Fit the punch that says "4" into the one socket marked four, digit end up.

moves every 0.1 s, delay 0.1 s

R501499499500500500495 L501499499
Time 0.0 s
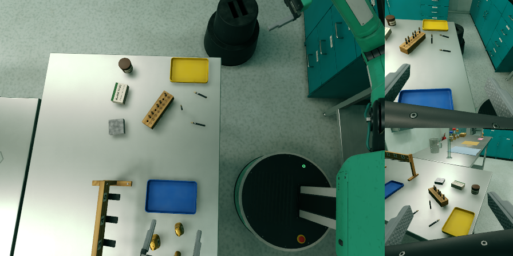C578 R548656372410523463459484590110e666695359 L487665220518545588597505478110e534679108

R497502495500500499500
R492507490501500497489
R485513484501501495500
R478518478501501493489
R474522473502501492500
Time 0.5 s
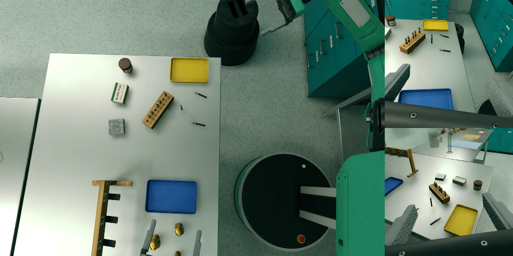C578 R541662365412530464458486590085e666692361 L488665220518545588597505478110e534679108

R472525472502501491489
R471526471501501491500
R471527471501502490490
R471527472502502490500
R471526471502501491489
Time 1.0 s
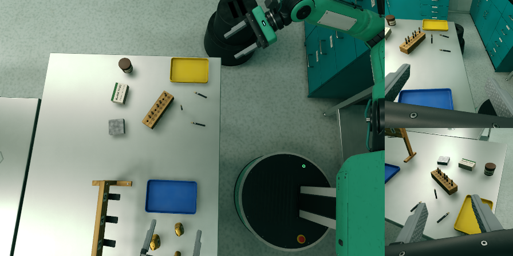C578 R525677350418547467458491590064e659678372 L488665220518545588597505478110e534679108

R470527471502501491500e468450528
R471527472502501491500e461442527
R480522482501502492489e467467516
R490512493501502495500e479513501
R494506494e484541492
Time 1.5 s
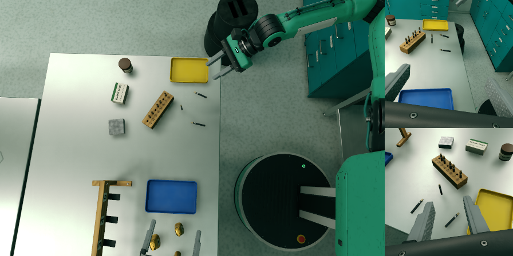C578 R512690339425560470459494591042e643664381 L487665219518545588597505478110e534679108

R495504493500500498500e484543490
R495505493e484536490
R495505494500500498500e484533489
R495505494501500498500e484528490
R495505494501501498500e485523491
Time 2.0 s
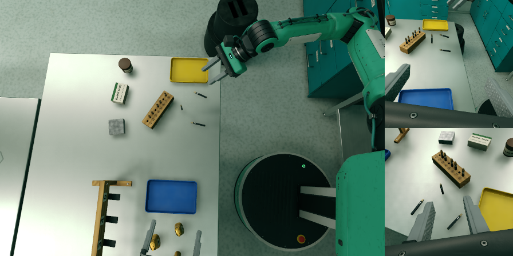C578 R509693335428562470459495591042e635684375 L487665219518545588597505478110e534679108

R495505495500501498500e485521491
R494505494500500498492e484521490
R487514489501501496500e471535480
R478525482501501493500e456547468
R474529479501501491500e452542466
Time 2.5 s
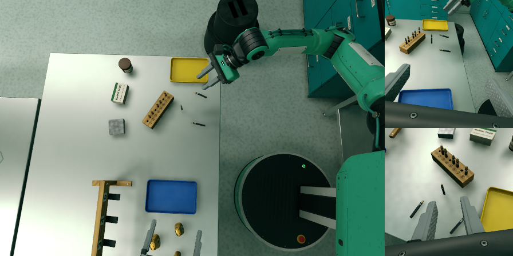C578 R502701329432568472459498591034e621701365 L488665220518545588597505478110e534679108

R476527481501501492500e459529471
R481523486501501493500e469518478
R486519490501501494500e477511484
R491513493501501496500e483509488
R495509496501501498500e489509489
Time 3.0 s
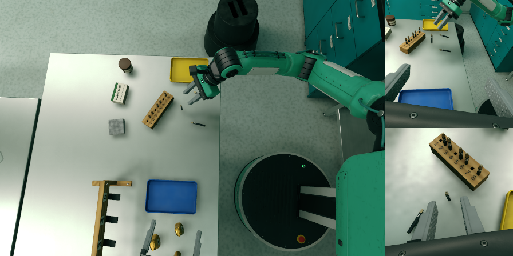C578 R491713322441577474461501592034e606711353 L488665219518545588597505478110e534679108

R497505498e493506492
Re496502496
hold
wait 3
R502498500
hold
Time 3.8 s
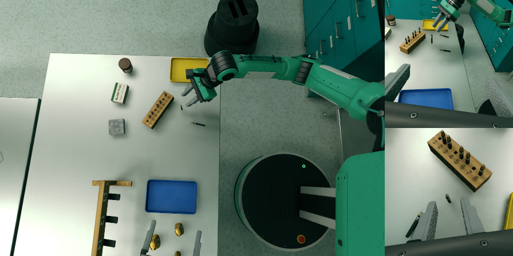C578 R490714321442577475461500592034e605713351 L487665219518545588597505478110e534679108

hold
hold
R499502498500499500496e495504494
R496505496500499500492e493509488
R494508495e491513482
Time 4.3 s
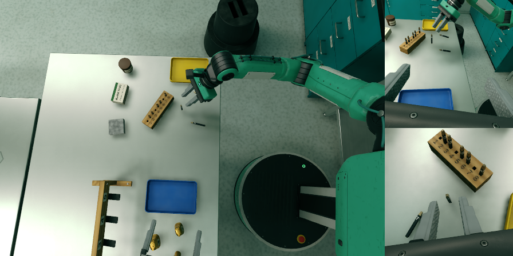C578 R490715321442577474460500592026e604715349 L488665219518545588597505478110e534679108

R493509495500499500494e490515478
R493511495e489515475
R493510495e489514475
R495509496e491511479
R496506497e492508484
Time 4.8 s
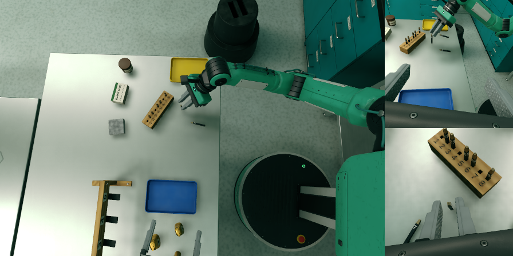C578 R485721318442577474459501591020e600722337 L487665219518545588597505478110e534679108

R498504499e493506487
R499502499e494505489
R500501499e496502493
hold
hold
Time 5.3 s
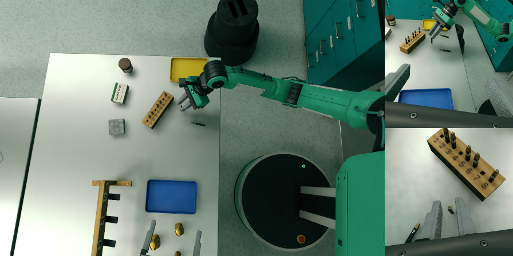C578 R484723317442577474459500591020e598724332 L487665219518545588597505478110e534679108

R501499500500500500480
hold
hold
hold
R501498500
R501496500e495501496
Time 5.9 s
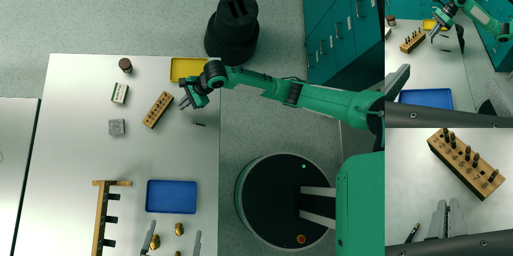C578 R484723317442577474459501591005e598724332 L487665219518545588597505478110e534679108

R501493500e492503491
R501489499e489503488
R501485499e488500493
R501485500e490497499
R501488500
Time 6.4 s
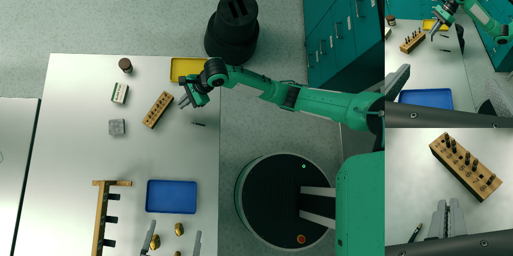C578 R484717318442577474459500591005e594725329 L487665219518545588597505478110e534680108

R501493500
R501497500
hold
hold
R500491499500497500500
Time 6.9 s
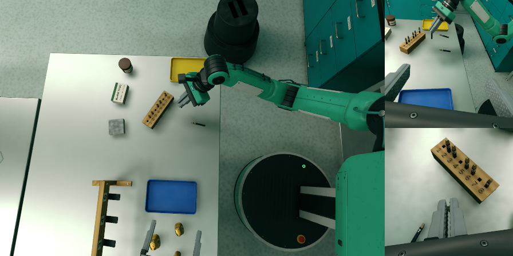C578 R484715318442577474459500591005e593725329 L487665219518545588597505478110e534679108

R498482498500493500500
R492476497500489500500
R485474497500485500500
R476475497499483500500
R469479497499483500500
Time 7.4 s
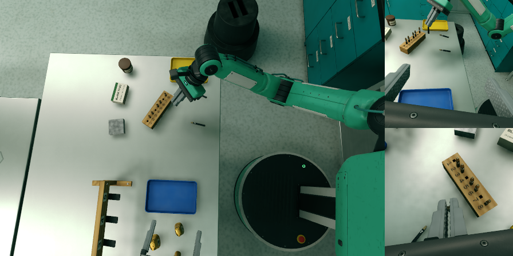C578 R477703316450577461440501580005e580716333 L487665219518545588597505478110e534679108

R466487497500482500500
R466495497500482501500
R471505497499484501500
R480515497499487501500
R489520498500492501500
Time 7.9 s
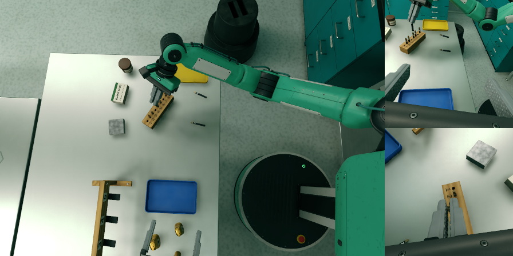C578 R460704315465577447418502557005e563703332 L487665219518545588597505478110e534679108

R496520500
R500516500
R501511500500500500500
R501505500
R501501500
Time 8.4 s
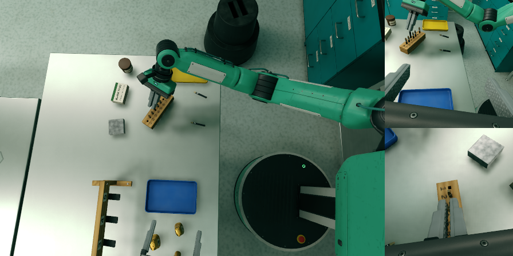C578 R459712314466577446416501555005e564704331 L487665219518545588597505478110e534679108

hold
hold
R502501500501500500500
R502503501
R502503501
R501503500
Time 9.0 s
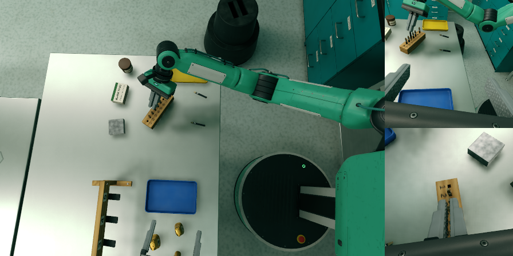C578 R459713315466577447416501555005e564705331 L487665219518545588597505478110e534679108

R501503499
R501503499
R501502500
R501502500
hold
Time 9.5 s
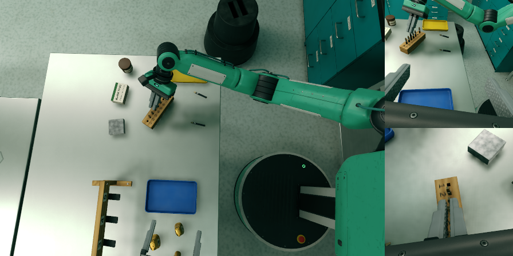C578 R459715315466577447416501555005e565705331 L487665219518545588597505478110e534679108

R501500500
hold
hold
R502502500
R502505500
R501506500
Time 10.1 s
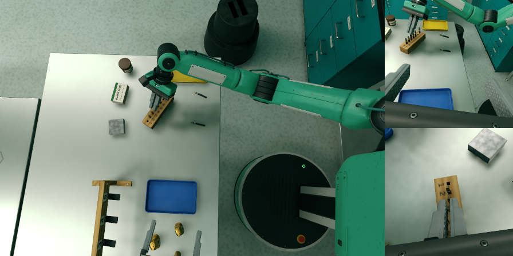C578 R459717315466577447416501555005e565706330 L487665219518545588597505478110e534679108

R501507500
R501506500
R501505499
R501503499
R501502500
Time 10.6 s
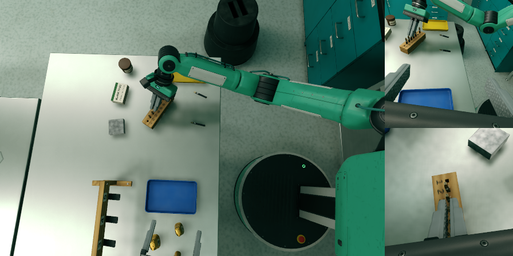C578 R459720315466577447416501555005e566707330 L487665219518545588597505478110e534679108

hold
hold
R501499500500500500521
hold
hold
hold
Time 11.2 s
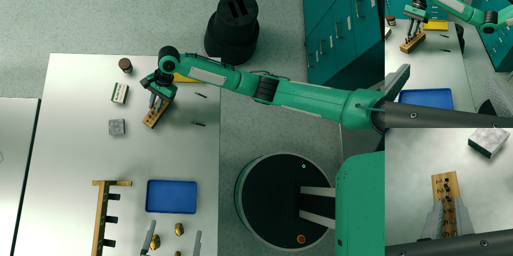C578 R459721315466577447416501555026e566707330 L487665219518545588597505478110e534679108

R502498500500500500509
R503492502
R505485505500500500520
R507476509
R509468513500500500526
